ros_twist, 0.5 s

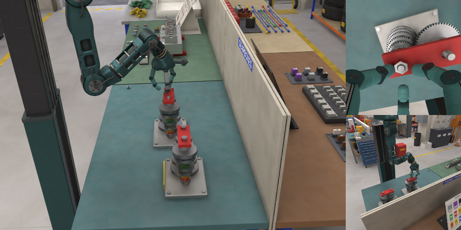R 368 91 221, 0 0 -100, -80 -61 -1, 32, tips 0 -24 152, 21 12 152, -21 12 152. Base. Camera 201 -1336 914, 12 86 -50, 99 -16 -4

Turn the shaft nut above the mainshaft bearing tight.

twist: {linear: {x: 0.030, y: -0.022, z: 0.000}, angular: {x: 0.00, y: 0.00, z: 0.00}}
gripper: {position: 0.031}
thumb: {thumb_x: 0.000, thumb_y: 0.000, thumb_z: 0.000}
index: {index_x: 0.002, index_y: 0.003, index_z: 0.000}
middle: {middle_x: 0.000, middle_y: 0.000, middle_z: 0.000}
cmd_vel: {linear: {x: 0.000, y: 0.000}, angular: {z: 0.000}}
